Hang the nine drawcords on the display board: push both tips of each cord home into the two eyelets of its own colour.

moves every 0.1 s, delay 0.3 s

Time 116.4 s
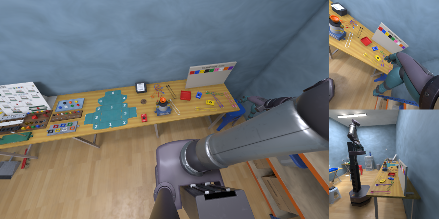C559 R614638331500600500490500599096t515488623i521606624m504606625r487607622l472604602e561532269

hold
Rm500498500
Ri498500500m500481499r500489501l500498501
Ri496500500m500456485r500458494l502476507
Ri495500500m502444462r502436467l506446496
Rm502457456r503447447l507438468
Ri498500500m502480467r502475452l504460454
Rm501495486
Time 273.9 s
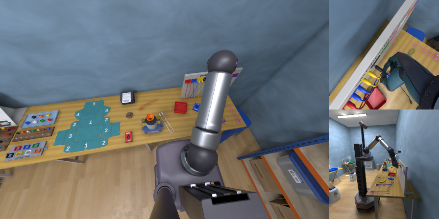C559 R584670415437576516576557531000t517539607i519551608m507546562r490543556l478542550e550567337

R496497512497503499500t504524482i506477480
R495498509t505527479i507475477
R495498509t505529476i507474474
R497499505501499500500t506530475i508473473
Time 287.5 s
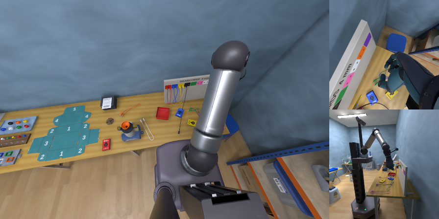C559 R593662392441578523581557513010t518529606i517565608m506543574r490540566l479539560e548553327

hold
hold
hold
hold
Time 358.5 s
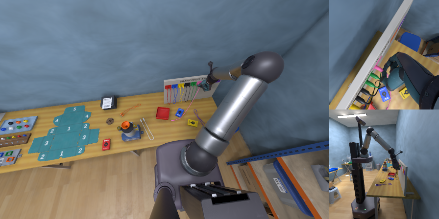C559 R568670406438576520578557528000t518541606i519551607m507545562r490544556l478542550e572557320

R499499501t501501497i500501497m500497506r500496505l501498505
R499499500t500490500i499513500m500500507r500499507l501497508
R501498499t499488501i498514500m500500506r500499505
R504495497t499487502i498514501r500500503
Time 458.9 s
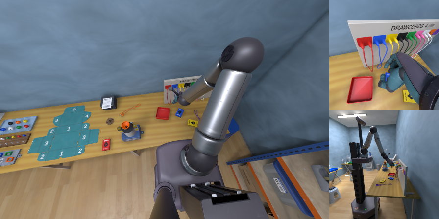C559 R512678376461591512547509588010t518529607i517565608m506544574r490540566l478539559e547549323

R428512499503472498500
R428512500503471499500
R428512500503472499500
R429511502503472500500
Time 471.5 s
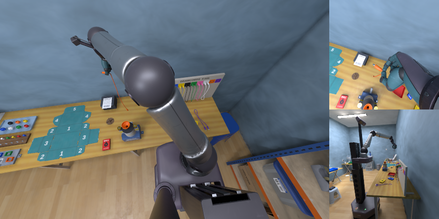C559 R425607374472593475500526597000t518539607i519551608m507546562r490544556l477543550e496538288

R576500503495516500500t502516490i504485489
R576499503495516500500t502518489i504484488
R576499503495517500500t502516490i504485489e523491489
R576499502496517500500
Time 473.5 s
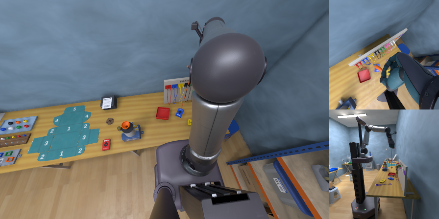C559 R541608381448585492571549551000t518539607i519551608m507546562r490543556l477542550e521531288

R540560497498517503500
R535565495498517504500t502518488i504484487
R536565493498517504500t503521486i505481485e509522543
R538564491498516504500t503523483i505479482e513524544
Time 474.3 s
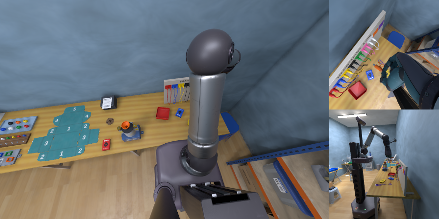C559 R570642380441580507580557520000t518540607i519551608m507546562r490543556l477542550e526542315

R556546490
R553543494
R538533506
R521520516
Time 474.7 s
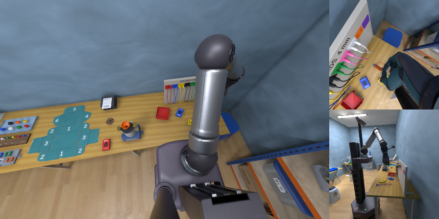C559 R588660376440579511580559514000t518541607i519552608m507546562r490543556l477542550e538550325

R507508519
R500502515t505525478i507474477r500501499
R499500508t504522482i506477481m500500499r499501498l500500499
Rt503519486i505480485m500500498
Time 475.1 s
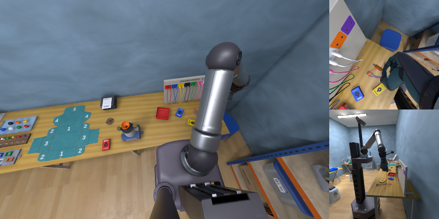C559 R598669378440579511580559514000t518541607i519552608m507546562r490543556l477542550e546558332

Rt502515490i503484489
Ri504484489m499500500r500500501l501500500
Rm500500501l501500501
Rm500500502
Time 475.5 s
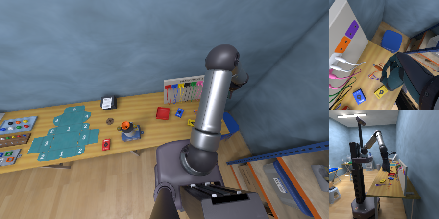C559 R598669382440580511580558514000t518540607i519552608m507546561r489544554l477543549e546559333

Ri504484488
hold
R499500498
hold
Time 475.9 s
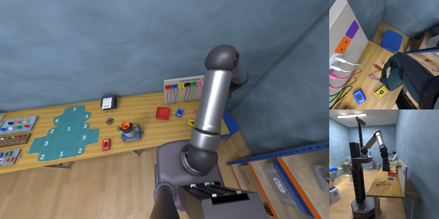C559 R598669382440580511580558514000t518540607i519552609m507546562r490544555l478543550e546559333

hold
R499499499
hold
hold
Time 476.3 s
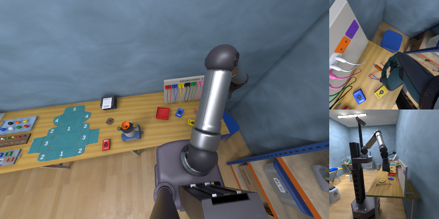C559 R598669381440580511580558514000t518540607i519552609m507546562r490544555l478543550e546559333

hold
hold
hold
hold
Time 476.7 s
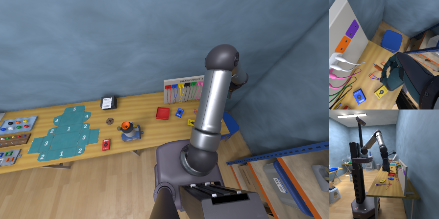C559 R597669382440580511580558514000t518540607i519552609m507546562r490544555l478543550e546559333

hold
hold
hold
hold
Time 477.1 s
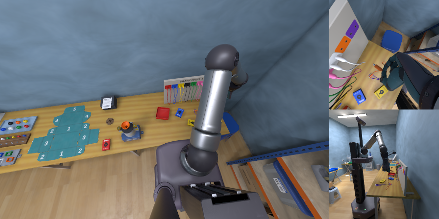C559 R597669382440580511580558514000t518540607i519552609m507546562r490544555l478543550e546559332

hold
hold
hold
hold
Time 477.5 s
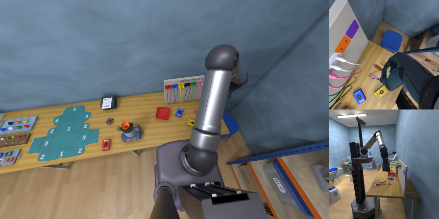C559 R597669382440580511580558514000t518540607i519552609m507546562r490544555l478543550e546559332

hold
hold
hold
hold
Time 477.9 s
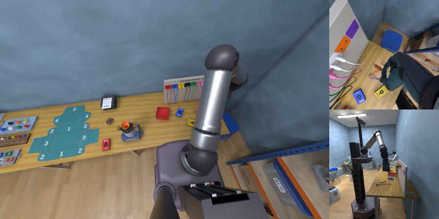C559 R597669382440580511580558514000t518540607i519552609m507546562r490544555l478543550e546559332

hold
hold
R499500507504499500500
R498500515509497500500
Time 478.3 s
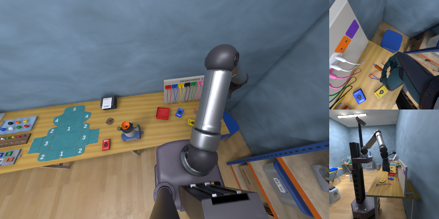C559 R597669382440580511580558514000t518540607i519552609m507546562r490544555l478543550e546559332

R497501524514494501500
R498501530517493502500e522502496
R497501534519492503500e525505497
R497501536518493504500t502517488i504483487e525508499
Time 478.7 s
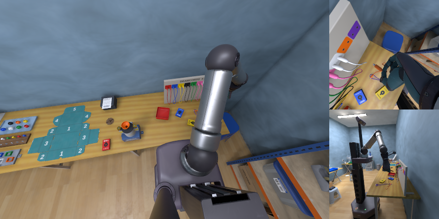C559 R597669384440579514580558518000t518540607i519552609m507546562r490544555l478543550e548559332

R496500535513495503500
R495500533t503520485i505480484
R495499527
R496499520t502516489i504484488
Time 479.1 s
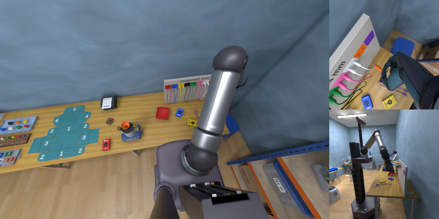C559 R596670396436573523576555535000t518540607i519552609m507546562r490544555l478543550e555561331

R497499513
R498499509
R498499507
R498500507
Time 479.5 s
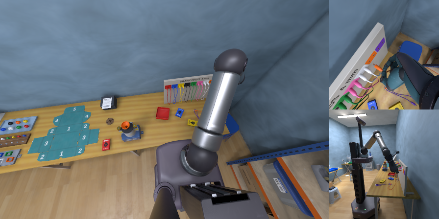C559 R595670404435572525574554539000t518540607i519551609m507546562r490544555l478543550e555564334

R498499507500501500500
R498499508499501500500
R497498509498502500500t502517488i504483487
R496498511498503500500t503520485i505480484
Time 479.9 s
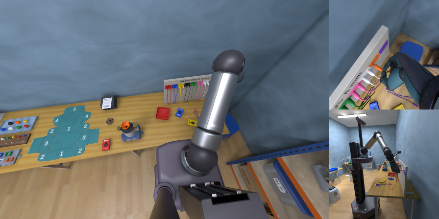C559 R594670407435572525575554538000t518540607i519551609m507546562r490544555l478543550e555565335

R495498512498504499500t503523482i505478481l501499501
R495497513498504499500t504525480i506476479
R493497513t505528477i507474476
R494498510t505529474i507473473
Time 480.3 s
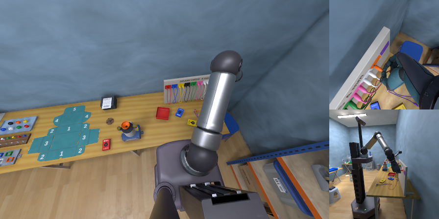C559 R594670409435572525575555535000t518540607i519551608m507546562r490544555l478542550e553567337

R497498505501499500500
R499498502503497500500
R499498501
hold
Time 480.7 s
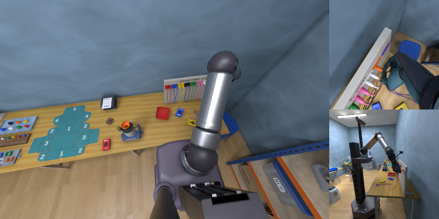C559 R594670411437573525577555532000t518540607i519551608m507546562r490544556l478542551e551567338

hold
hold
hold
hold
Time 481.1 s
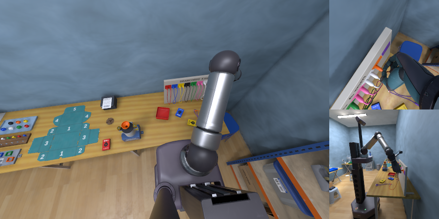C559 R594670410436573526576555535000t518541606i519551608m507546562r490544556l478542551e553566337

Rt505526477i507475476m500499501r500499501
R499499501t502515490i503486488m500500503r500498504l500500502
R499499500500499501500t501497498i500505498m500499505r500498507l501499503
R500498499t500489501i499513500m500499507l501498507
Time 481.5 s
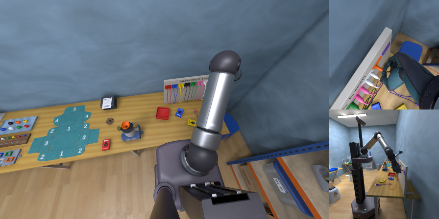C559 R594670410436573526576555535000t518541606i519551608m507546562r490543556l478542551e553566336

R503494497t499487502i498514500m499500506r500499503
R508491493500500500500t499487503i498512501m499500506r500500502
R513486484499502499500t499496499i499504500m500499505r500500502l500500502
R516483475497504498500i500499500r500500502
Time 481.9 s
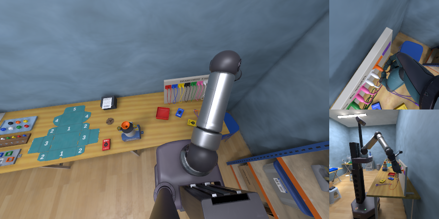C559 R594669410435572525575555536006t518532607i518562607m507544569r490541563l479540557e553566336

R519483460493507497500t500503499r500500502
R519486448490510497500
R517488446489511497500t500501500r500499501e483482490
R513491452490510497500
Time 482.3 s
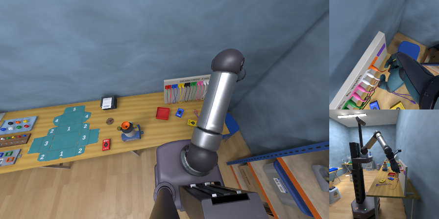C559 R598665403437574525577555532011t517528606i518565608m507543574r490541565l479539559e553562333

R509494466493507498500
R505496479495504499500
R502498489
R501499495499501500500
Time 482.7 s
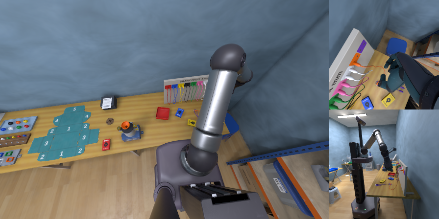C559 R603662388443578524582555517009t517529606i518565608m507543574r490540566l479540559e548557330

hold
R500499499
hold
hold
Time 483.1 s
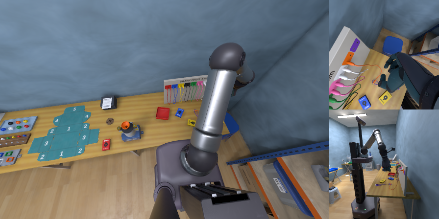C559 R604662386443579523582555514010t517529606i518565608m507543574r490540566l479540559e548556330

R495507498501492497500
R490515497501484494500
R484525497503474491500
R480530496504468489500
R478533496506463488500
R477535496507461488500
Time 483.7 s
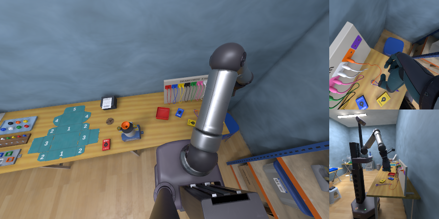C559 R602666385444581517582551526010t517529606i518565608m507543574r490540566l479540559e549556329

R477535496509460489500
R477536496510460490500e544508487
R479537496511460491500
R480537497512460492500
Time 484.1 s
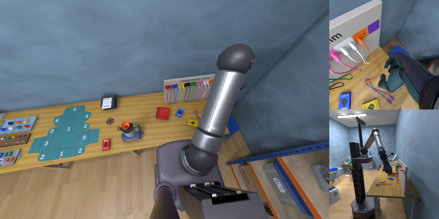C559 R595677384451587501570538560010t517529606i518565608m507543574r490540566l479540559e557556327

R481538497513460493500
R483538498514460495500
R485539498515460496500
R487540498516461498500
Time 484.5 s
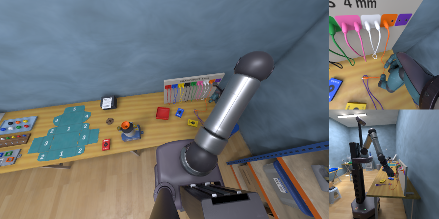C559 R589689382461592492539525589010t517529606i518565608m507543574r490540566l479540559e574561322

R489541498515462499500e542551496
R491540499514465501500e531552502
R493537499510475501500
R495531499506485501500
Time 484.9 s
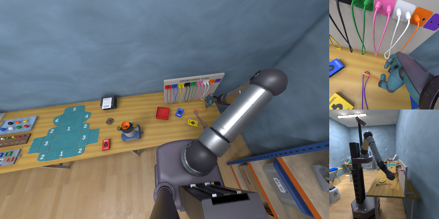C559 R585702382467594491499509600010t517529606i518565608m507543574r490540566l479540559e591575318

R498520498
R499510498
hold
R499501499
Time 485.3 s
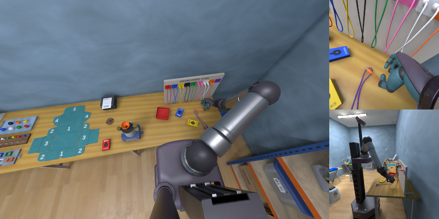C559 R583713382468594492476500597010t517529606i518565608m507543574r490540566l479540559e596588320

hold
hold
hold
R490510496t500502500
R482521493500501500500t501503499i501496499m500500499
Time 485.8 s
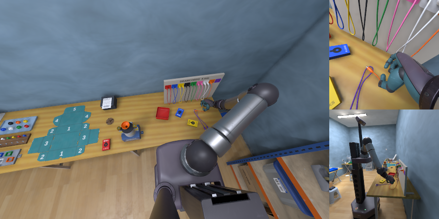C559 R583714382468594492476500597010t517529606i518565608m507543574r490540566l479540559e597589320

R478531492t500502500i500497500m499500500
R482533493t501504498i501495498m500500499r500500499
R489529496500501499500t500500501i500500501m500500501r500500501
R494522497t501504498i501495498m500500499r500500499
R497513498t500498501i500501501m500500501r500500501
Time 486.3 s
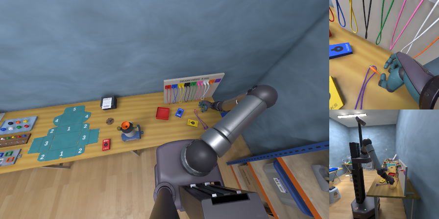C559 R578720381468594492477500597006t518532606i518562607m506543574r490540566l479540559e599595319

Rt499499501
Ri499503501
R500502499t499502502i500497502
Rt499503501
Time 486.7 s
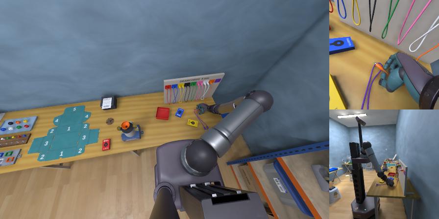C559 R576727380469595492477500597002t518534605i519559606m506543574r490540566l479540559e600600319

hold
Rt499503500i500495500
hold
Ri500496501
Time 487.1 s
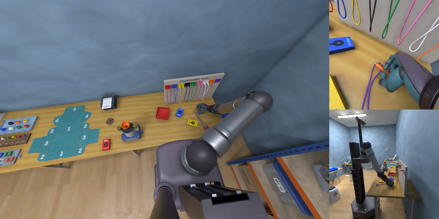C559 R577727380469595493477500597000t518536606i519557608m506543574r490540566l479540559e601600320

Rt500497501i501496501
Ri501496500
Ri501496500
Ri500496499
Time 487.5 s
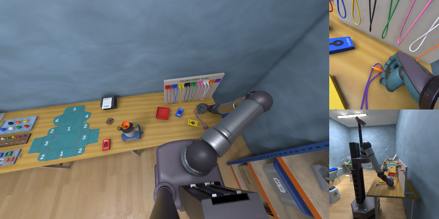C559 R577727380469595493477500597000t518537606i519554607m506543574r490540566l479540559e601600320

Rt500502500i500498499
Rt500509497i501493496m500500498r500500497l500500499
Rt501514493i502488492m500500497l500500497
Rt501516492i503487491m500500497r500500497l501500497
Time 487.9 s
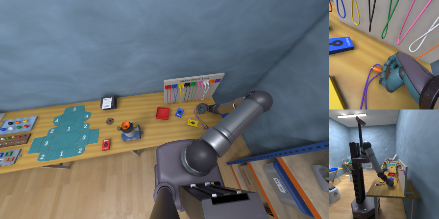C559 R577727380469595493477500597000t518535606i520550607m506543574r490540566l479540559e600600319

Ri503487491m500500497r500500497
Rm500500497r500500497l501501498
Rm500500497l500500498
Rm500500497r500500497l500500498
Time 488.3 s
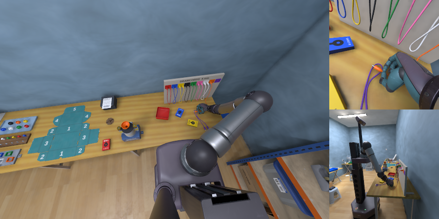C559 R577727380469595493477500597000t518537605i520550607m507543572r490540563l479540556e601600320

Rm500500497l500500498
Rm500500497r500501497l500501498
Rm500500497l500501498
R499499499t502518490i504484489m500501498
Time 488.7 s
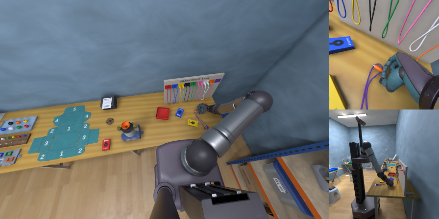C559 R577727380469595493477500597000t518537605i519550607m507543567r490540560l479540554e601600320

R499493499t502519489i504484488r500502499
R500483499500501500500i504483488m500501500r500502500
R501469500499503500500t502520487i504482486l500500501
R504457500496511501500t502519488i504483487r500501500l500501500e487456499
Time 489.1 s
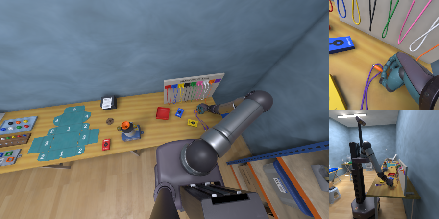C559 R576727380469595492477500597000t518538605i519550607m507544564r490542557l478541552e600600319

R508447502491521501500t502515492i503486491m500501499r500501499l500501499e477442501
R511442504487531502500m500501498
R516440506484536503500i503486490r499500498
R520441508484539505500t502517489i504484488
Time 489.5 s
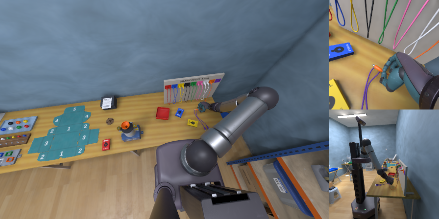C559 R578716380467594492487504599000t518538606i519550607m507545565r490543557l478542552e597588318

R525443510484539507500t502520487i504482485
R530445513485540509500t503523484i505480482
R534448515486540510500t504525482i506478480
R536450516487540511500
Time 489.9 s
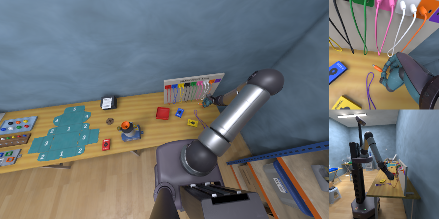C559 R584696383458590491530523592000t518538606i519550608m507545563r489543556l478542551e582569322

R537452518488540512500t504525481i506477479r500500501
R535455520490540513500t504526481
R531460523491539514500t503523484i505480482r500501500
R523469526493535513500t503519488i504483486m500500498r500501498l500501499
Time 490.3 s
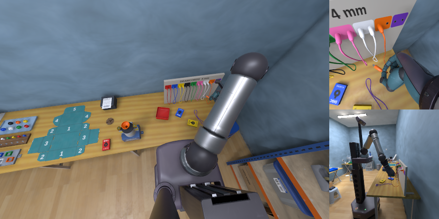C559 R594682388447585498558538572000t518539606i519550608m507545563r489543556l478542551e565561328

R512481527495528510500t502515491i503485489m500500499l500500499
R503491524497520507500t503518488i504483486r500500499
R498497517499512504500t502516491i503485489
R498499509t502516490
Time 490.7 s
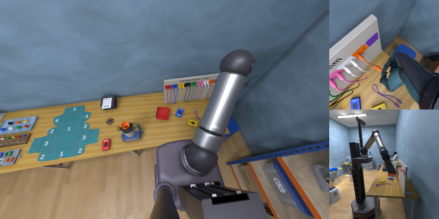C559 R602671396438577514574553541000t518538606i519550608m507545562r490544555l478542550e559563332

R499499503500503501500m500500501l501500501
hold
hold
hold
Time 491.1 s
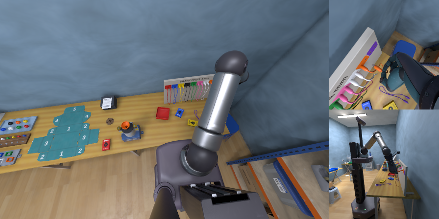C559 R602670401437575520576556533000t518538607i520550608m507545562r490543555l478542550e557565334

hold
hold
hold
hold
